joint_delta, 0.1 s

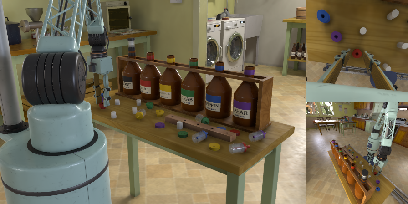R joints -45 51 97 0 33 45, 612 581 45, 0 0 -100, 0 -100 0, 54. Torso joints 148. Camera -404 -779 586, 68 66 -32, 69 -73 -3

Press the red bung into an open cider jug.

R500500501500497500500
